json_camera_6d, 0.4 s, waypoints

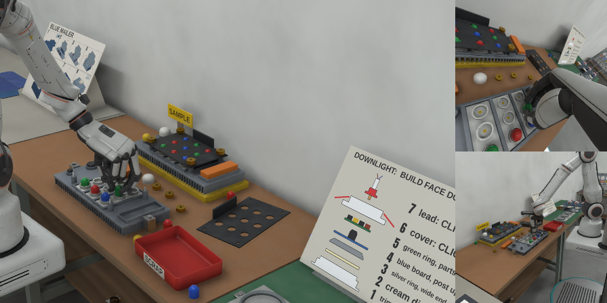R -291 91 1828, -1 91 42, 98 10 -19, 15, tips 22 47 176, 33 84 178, 9 83 177, -14 61 79, -31 59 72. Base. Camera 909, 1 -91 -41
{"arm": {"position": [-0.291, 0.091, 1.828], "rotation": [0.215, -0.406, 0.888, 0.977, 0.096, -0.192], "gripper": 0.015, "thumb": [0.022, 0.047, 0.176], "index": [0.033, 0.084, 0.178], "middle": [0.009, 0.083, 0.177], "ring": [-0.014, 0.061, 0.079], "little": [-0.031, 0.059, 0.072]}, "base": [0.000, 0.000, 0.000]}

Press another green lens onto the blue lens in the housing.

{"arm": {"position": [-0.292, 0.099, 1.831], "rotation": [0.215, -0.407, 0.888, 0.977, 0.096, -0.192], "gripper": 0.000, "thumb": [0.023, 0.055, 0.174], "index": [0.033, 0.080, 0.176], "middle": [0.009, 0.078, 0.175], "ring": [-0.015, 0.061, 0.079], "little": [-0.030, 0.059, 0.073]}, "base": [0.000, 0.000, 0.000]}
